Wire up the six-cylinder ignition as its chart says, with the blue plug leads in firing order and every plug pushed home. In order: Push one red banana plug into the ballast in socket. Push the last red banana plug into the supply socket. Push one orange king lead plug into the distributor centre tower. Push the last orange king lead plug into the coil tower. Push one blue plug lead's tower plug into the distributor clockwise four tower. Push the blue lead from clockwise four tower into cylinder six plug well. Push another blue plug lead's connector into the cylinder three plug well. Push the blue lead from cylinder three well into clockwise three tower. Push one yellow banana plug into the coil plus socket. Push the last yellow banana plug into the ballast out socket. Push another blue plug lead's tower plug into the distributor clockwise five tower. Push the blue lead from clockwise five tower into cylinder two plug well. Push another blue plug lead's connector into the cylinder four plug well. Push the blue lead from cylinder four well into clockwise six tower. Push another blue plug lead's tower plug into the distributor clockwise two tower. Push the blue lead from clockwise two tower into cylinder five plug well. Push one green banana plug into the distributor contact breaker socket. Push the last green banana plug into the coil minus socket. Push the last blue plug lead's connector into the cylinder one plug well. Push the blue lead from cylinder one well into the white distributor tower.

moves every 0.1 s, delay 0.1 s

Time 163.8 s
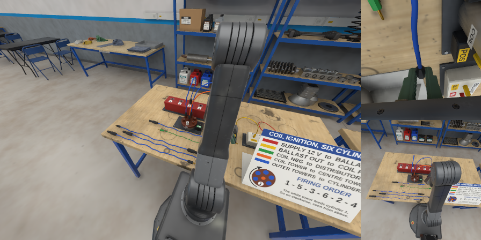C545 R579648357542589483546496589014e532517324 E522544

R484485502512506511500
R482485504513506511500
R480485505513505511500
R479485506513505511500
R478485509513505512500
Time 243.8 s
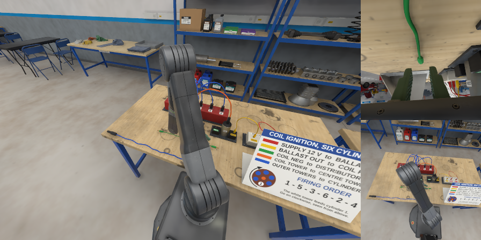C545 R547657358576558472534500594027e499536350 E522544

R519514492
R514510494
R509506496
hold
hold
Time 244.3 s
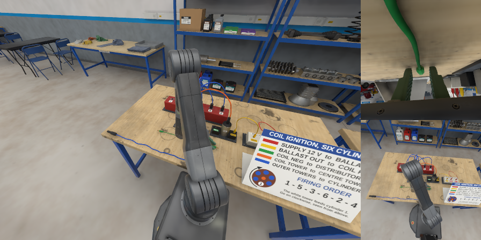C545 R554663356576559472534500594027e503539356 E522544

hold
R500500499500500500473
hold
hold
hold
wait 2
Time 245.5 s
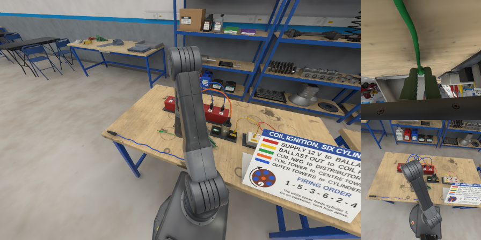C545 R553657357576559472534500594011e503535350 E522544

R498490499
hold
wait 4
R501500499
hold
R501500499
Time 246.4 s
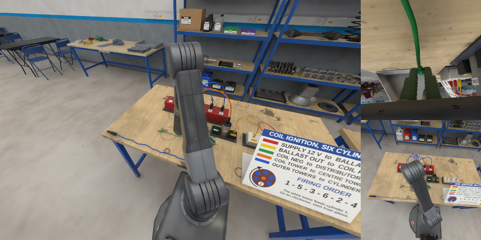C545 R552655357576558472534500594011e503533349 E522544

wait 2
R501489500503502506500
R501479501506504511500
R501477501507505514500
R499481503508505514500
R498485506509505514500
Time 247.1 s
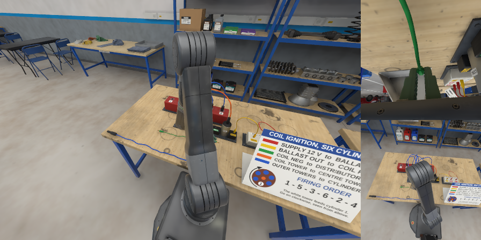C545 R552647358563573473540499592011e512521332 E522544

R497488507510505513500
R496491508510505513500
R494494509510505514500
R493496510511505514500
R492496511511505513500
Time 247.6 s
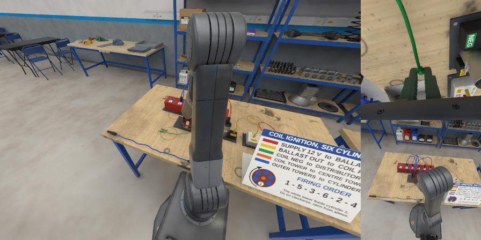C545 R550642362540590483550494587011e518514318 E522544

R490497511511505513500
R489498512511504514500
R489499513511504514500
R490499515510504514500
R489500516510504514500
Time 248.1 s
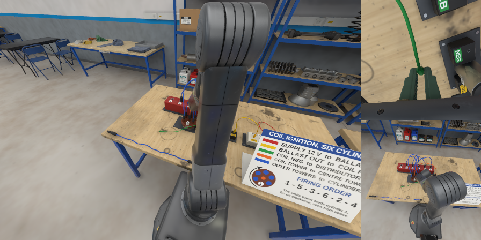C545 R544641369514599501559491580011e522512312 E522544

R489501517510505515500
R490501517509505515500
R491501519509504515500
R491502520509504514500
R492502521510505514500
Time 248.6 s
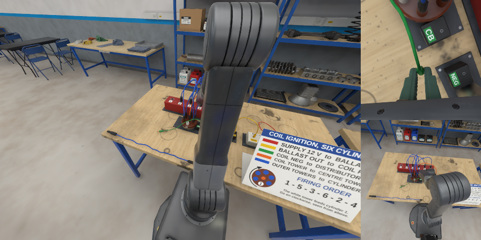C545 R538642379487598518567495574011e525513314 E522544

R494503522510505514500
R496503523511505514500
R498503522511505512500
R499503520510505511500
R500502518509505509500
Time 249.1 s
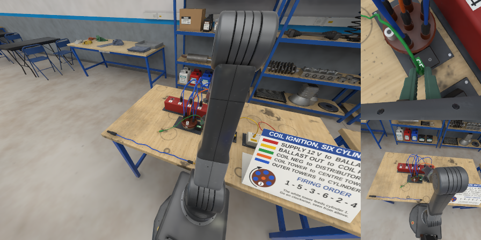C545 R535644392467587538575499566011e532516322 E522544

R502502514507504506500
R501501507504502503500
R500500502
hold
hold
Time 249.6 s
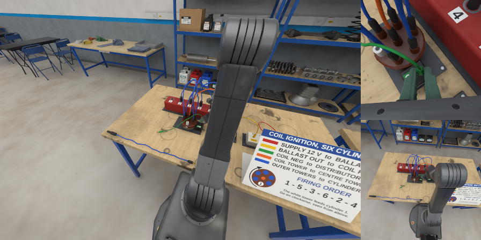C545 R536645397463580547578500563011e535518325 E522544

hold
hold
hold
R499499498
hold
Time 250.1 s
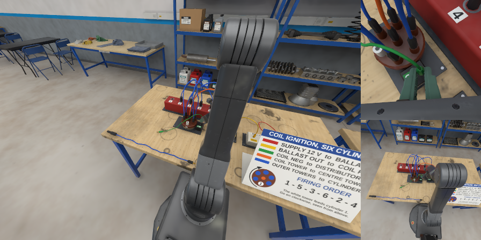C545 R536645397463580546578500563011e535518325 E522544

R499500499
hold
hold
hold
R500504500
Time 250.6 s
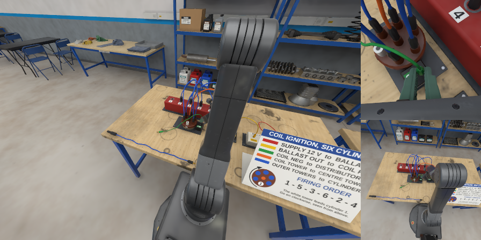C545 R536645397463580546578500563011e534518325 E522544

R499508500500500501500
R499510500
R500509499
R500505499
hold
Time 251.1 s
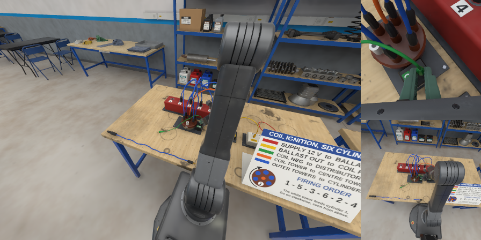C545 R535649397462580546578501563011e536520329 E522544

hold
R500505499
R500510499
R500512500
R499512500
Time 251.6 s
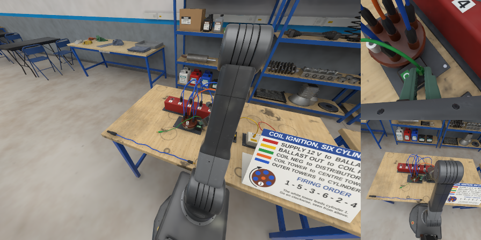C545 R536652397462580547578501563011e538521332 E522544

R499510500
hold
hold
R499504499499500500500
R499500499500500500514
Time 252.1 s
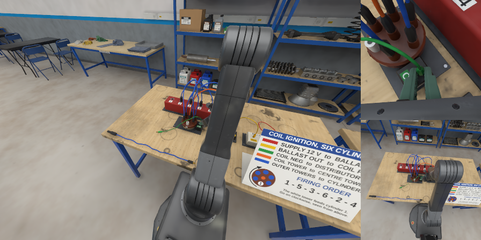C545 R536652397461579548578500563011e538522332 E522544

R499499499500500500508
hold
hold
R500498499
R504491495498505499500
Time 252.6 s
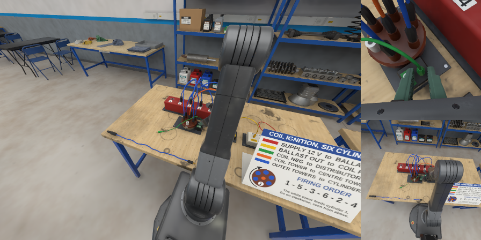C545 R535652397461579548578500563019e538521332 E522544

R507484489496510498500
R506480485493512498500
R505481485492514498500
R502483487492515499500
R499484487491514501500
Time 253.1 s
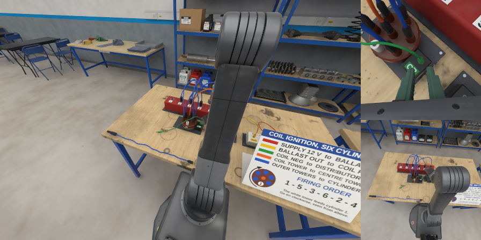C545 R538643390474586545590504543019e530514317 E522544

R497484487490514503500
R495485487490515504500
R493486487490515506500
R491487488490515507500
R489488489491515507500
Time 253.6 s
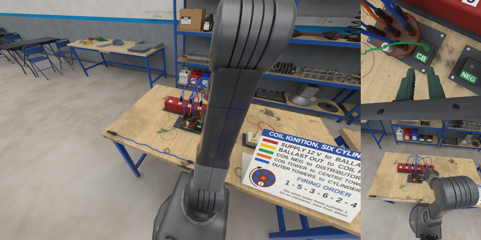C545 R535635384478591534597518515019e526511306 E522544

R486488489491515508500
R484489490491515509500
R483490492492514510500
R481491493492514509500
R478492494493515509500
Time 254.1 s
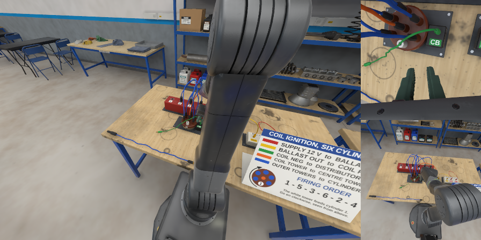C545 R527629379472592527593533483019e523510299 E522544

R475493495493515509500
R474495496492515508500
R473497498492516506500
R471499500492516505508
R470501502491515504500
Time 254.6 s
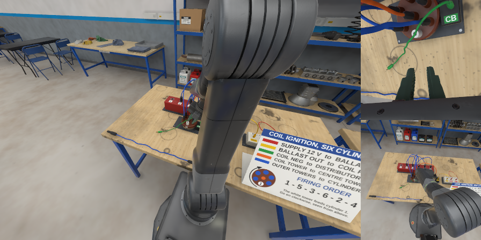C545 R512627377467592522578539452019e521509297 E522544

R470503503489515503500
R470505504489515502500
R471507505489515502500
R473509506488515502500
R474510507488514502500
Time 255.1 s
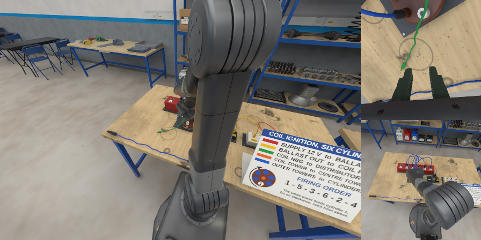C545 R496630380469594511559528424027e516511305 E522544

R475511507488514503500
R476511507488514504500
R477512507488514504500
R478513507489514505500
R479513507490514506500
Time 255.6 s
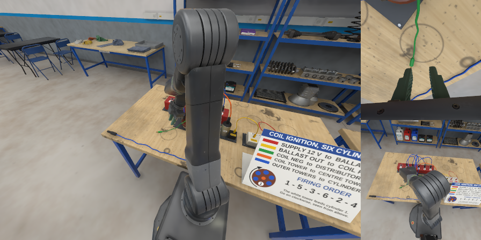C545 R482637383465594498535511407027e510516319 E522544

R482512507491515507500
R485510505492515508500
R489508504494513509500
R493506502496510509500
R497503501498507508500
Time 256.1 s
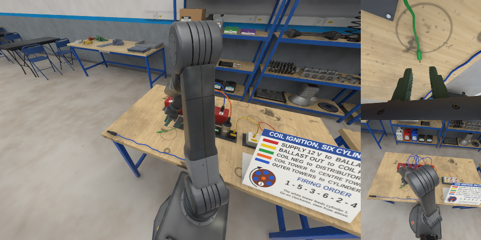C545 R475643386451587496510501400027e508520329 E522544

R499501500499503505500
R500500499500501502500
hold
R501499499
hold
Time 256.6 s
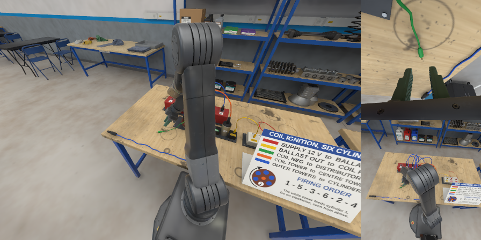C545 R474643387447585497507500400027e509520330 E522544

hold
R501499499
R502499499
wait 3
R496510498500504503500
R491521497500507507500
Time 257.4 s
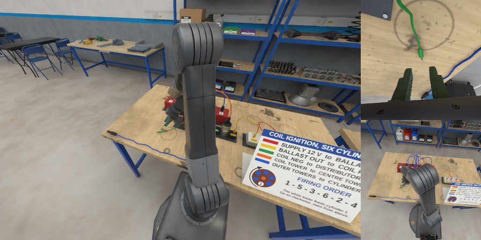C545 R474644387446584497506501400027e509521331 E522544

R487527498500508508500
R485528499500508507500
R484526499500507506500
R484522499500505504500
R487517499500502502500
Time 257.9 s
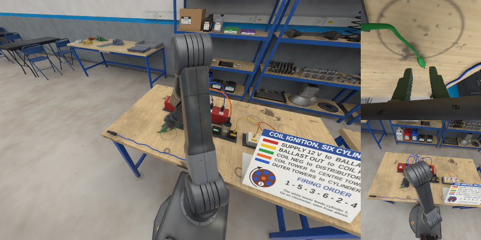C545 R466658386437577505492500400027e506529343 E522544

R491511500
R496505500
hold
hold
hold
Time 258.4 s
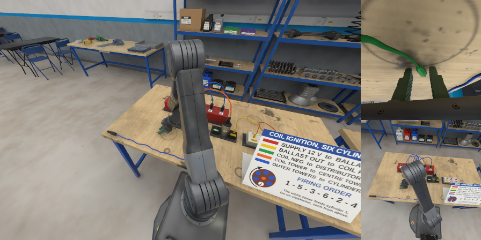C545 R463663386436577506491500400027e504531346 E522544

R501499499500500500473
hold
hold
hold
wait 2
R502497499
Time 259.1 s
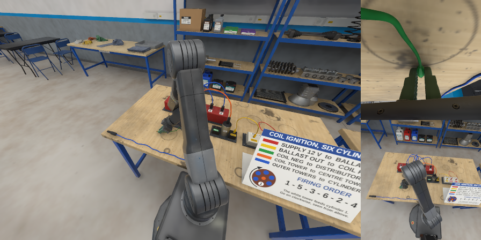C545 R463663386436577506491500400011e504531346 E522544

R503493499
R506487500
R510481500
R510483500
R505491499
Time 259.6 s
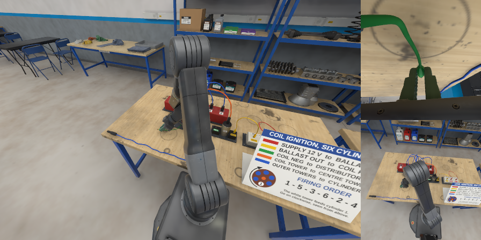C545 R466656387436577506491500400011e507527341 E522544

hold
hold
hold
R501488498500495497500
R503478497501489492500
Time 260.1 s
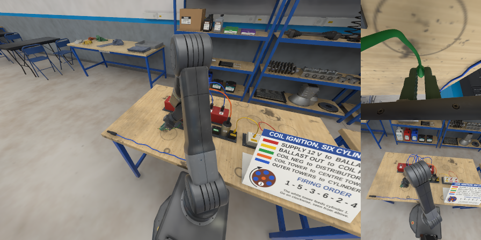C545 R467654386437578504494500400011e507526339 E522544

R507476495503487490500
R511480492504486490500
R516484490505485490500
R520488488507486490500
R523492487508487490500
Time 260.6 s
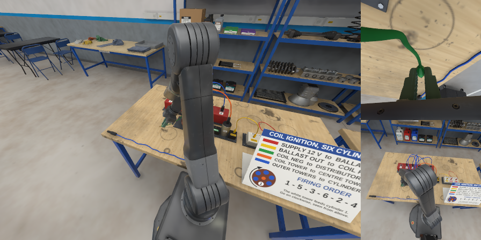C545 R474644383453588497521507402011e507519326 E522544

R525494486509487491500
R527495487510487492500
R530496487511487493500
R532497488512487494500
R533498488512488494500
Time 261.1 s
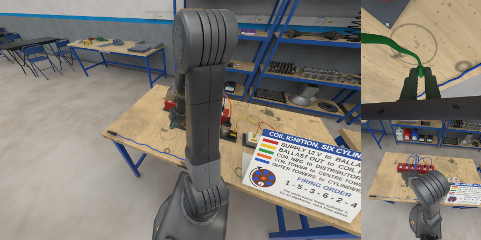C545 R489642376465594505546521414011e512514315 E522544

R535499489512488494500
R537499491513488495500
R538499492513488495500
R540500493512488495500
R541500495511488495500
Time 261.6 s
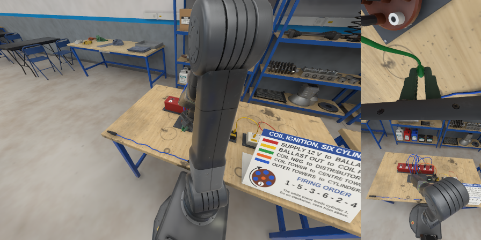C545 R509641372471593520566535434011e519511306 E522544

R542500498511488494500
R542500501511488493500
R542500503511488492500
R541499505510489490500
R539499507509489489500
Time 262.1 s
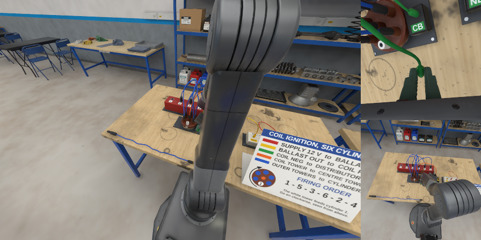C545 R532641373477591534583537458011e525510304 E522544

R536499510509489488500
R533500512510490488500
R530500512510490488500
R527499513509490488500
R523499513510491488500
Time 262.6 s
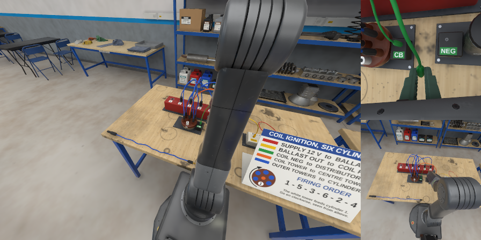C545 R549641380488588546596522482011e529511308 E522544

R520500513511492488500
R517501512510492490500
R514501510509493492500
R511501509509496493500
R508501508508498494500
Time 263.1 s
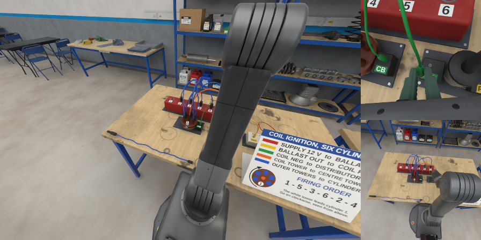C545 R558642386496579561600507497011e534513312 E522544

R505502506507499495500
R504502505507499496500
R503502504507499497500
R503502504507500498500
R501503502507500498500
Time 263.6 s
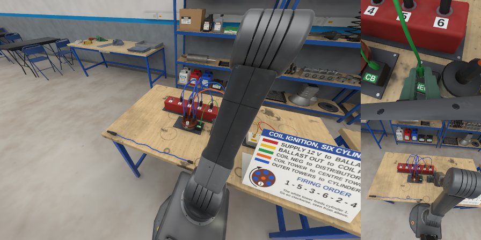C545 R561643389501571571600500498011e541515315 E522544

R501503501507500498500
R501504501507499499500
R501504501506499500500
R500502500503500500500
hold
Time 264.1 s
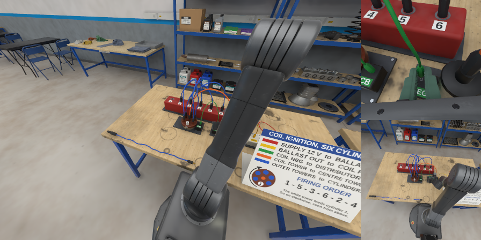C545 R561645390502563578600499498011e548518318 E522544

hold
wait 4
R499499500
hold
hold
hold
